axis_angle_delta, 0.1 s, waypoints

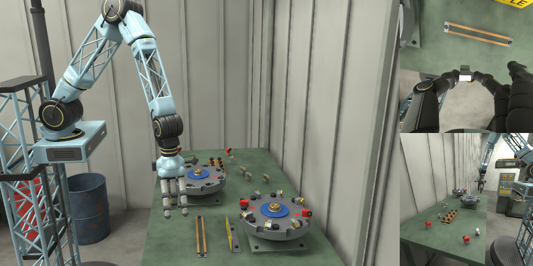R 529 -281 994, 1 0 -100, 19 -98 0, 26, tips 0 -25 175, 30 98 175, 0 24 177, -30 103 173. Base. Camera 631 -1371 1595, 0 95 -31, 100 -1 -3

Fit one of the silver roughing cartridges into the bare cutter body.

position: 3.1 9.0 3.0; rotation: 0.03 0.01 -1.00 16.9; gripper: 1.2; thumb: 0.0 2.2 -0.9; index: 0.0 -0.3 0.1; middle: 0.0 -3.4 -1.6; ring: 0.0 0.3 -0.2
base: 0.0 0.0 0.0
